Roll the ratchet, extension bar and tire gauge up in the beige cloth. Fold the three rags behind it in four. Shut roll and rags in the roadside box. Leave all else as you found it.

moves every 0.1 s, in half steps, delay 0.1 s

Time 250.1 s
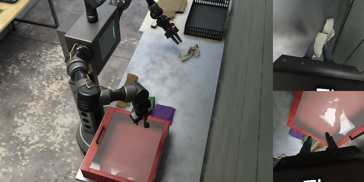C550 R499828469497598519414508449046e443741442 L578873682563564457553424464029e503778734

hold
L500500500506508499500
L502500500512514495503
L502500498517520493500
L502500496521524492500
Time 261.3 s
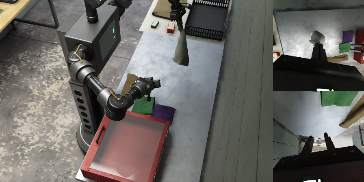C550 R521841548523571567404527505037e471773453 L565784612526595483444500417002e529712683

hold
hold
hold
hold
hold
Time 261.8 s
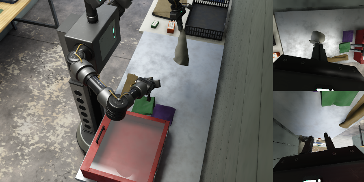C550 R521841548523571567404527505037e471773453 L565784612526595483444500417002e529712683

hold
hold
hold
hold
hold
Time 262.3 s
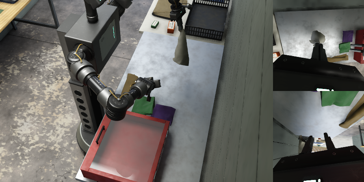C550 R521841548523571567404527505037e471773453 L565784612526595483444500417002e529712683

hold
hold
hold
hold
hold
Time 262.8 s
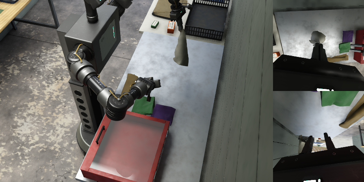C550 R521841548523571567404527505037e471773453 L565784612526595483444500417002e529712683

hold
hold
hold
hold
hold
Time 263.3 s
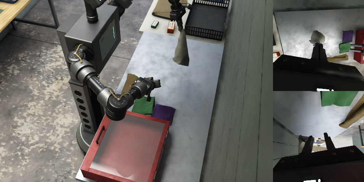C550 R521841548523571567404527505037e471773453 L565784612526595483444500417002e529712683

hold
hold
hold
hold
hold
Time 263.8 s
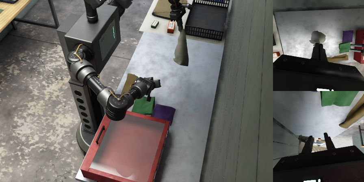C550 R521841548523571567404527505037e471773453 L565784612526595483444500417002e529712683

hold
hold
hold
hold
hold
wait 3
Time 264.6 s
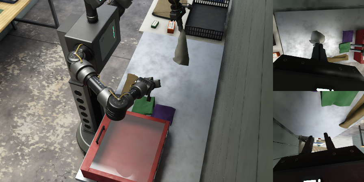C550 R521841548523571567404527505037e471773453 L565784612526595483444500417002e529712683

hold
hold
hold
hold
hold
R502500504504502500500 L500500498500490500500
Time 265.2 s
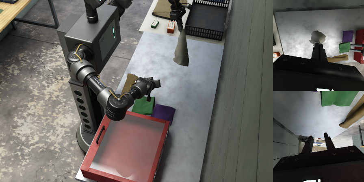C550 R521841548523571567404527505037e471773453 L565784612526595483444500417002e529712683

R505500507506504501500 L498500496500480500500
R509498509508506501500 L499500494500472500500
R511498511510508501500 L499500494500468500500
R513498511510508501500 L499500494500464500500
R513498513510508499500e498514500 L499500492500462500500e491474461
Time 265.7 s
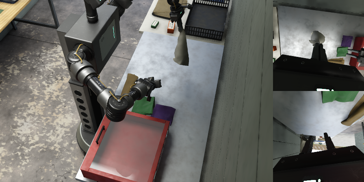C550 R523841550525567570404526511037e471776453 L565784611528595488460500408002e529711679

R513498513512508499500e498514500 L499498492500462500500e486466459
R511498513512510499500 L499498494500462500500e489472461
R511498511510510501500 L499498494500462500500
R511498513510508501500 L499500494502462500500
R515498513512508499500 L499500494502464500500
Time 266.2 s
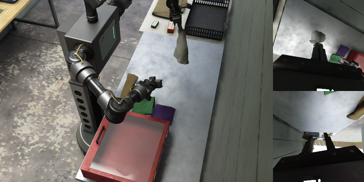C550 R526840553531560574405524521037e470780453 L564783609531595498494500400002e527705669

R513500513512508499500 L499500494500464500500e491484461
R513498511510508499500 L499500494500462500500e484478458
R511496513510508501500 L497498494500462498500
R511496513510508501500 L497498494500464500500
R511500513510508499500 L499500494500464500500
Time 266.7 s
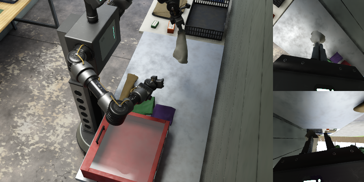C550 R530840557537553577407522530037e470786454 L564783608530595509528500404002e525701658

R513500513512510499500 L501502494500462500500e490486459
R513498511512510501500 L501500494500462500500e484482456
R511496511512508501500 L497498494500464500500
R511498511510508499500 L494498495500464500500
R513500511510508499500 L498500496500462500500e499500466
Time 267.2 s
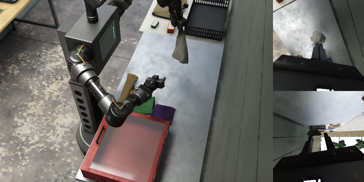C550 R533839560543545579410518539037e470792455 L564784606525595518558500419002e524699649

R515498513510508499497 L500502496500462500500e490492459
R513498513510508501500 L499500494500464500500
R511496511512508501500 L497498492500464500500
R511498511512508499500 L497500494500462500500
R513498511510510499500 L499500494502462500500e495502465
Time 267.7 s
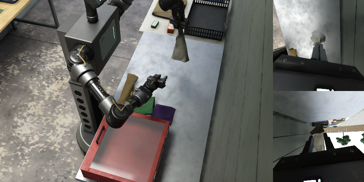C550 R537839563548537579413514547034e470798457 L563783604517595525582500443002e523699640

R513498513510510501500 L499500494500462500500e487496463
R511498511510508501500 L499500494500464500500
R511498511512508499500 L499498494500464500500
R513498511512508499500 L499500494500464500500e498504474
R513498513510508499500 L499502494500464500500e492500471
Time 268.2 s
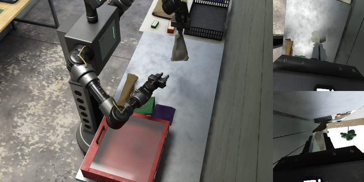C550 R540839566555529578417509555034e469804459 L563783603508595530597500474002e523700632

R513498511510508499500 L499500494500462500500
R511498511510508501500 L499500494500462500500
R511498509510508501500 L499500494500464500500e502508478
R511498511510508501500 L501500494500464500500
R511498511510508499500 L501498494500468500500e498506480
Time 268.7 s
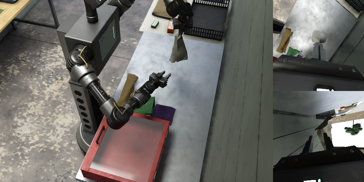C550 R544838569560522577421503561034e469810463 L562784601497595531600500508002e522702626

R507498509508506499500 L499500494500476500500
R506500505 L498500496500484500500
R502498502502502500500 L498500498500490500500
hold
hold
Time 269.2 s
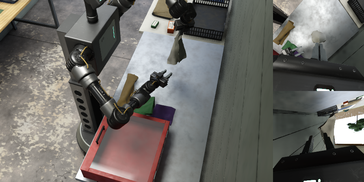C550 R546838571564518575424500565034e469814465 L562784600491595530596500527002e523703623

R500500500
hold
hold
L500498502
hold
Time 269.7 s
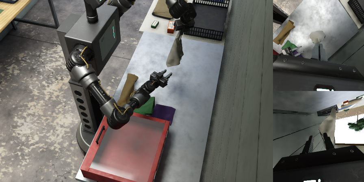C550 R545838571564518575424500565034e469814465 L562784600491595530596500528002e523703623

hold
hold
hold
hold
hold
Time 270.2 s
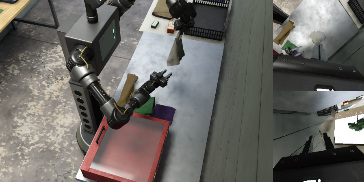C550 R545838571564518575424500565034e469814465 L562783600491595530596500528002e523703623

hold
hold
hold
hold
hold
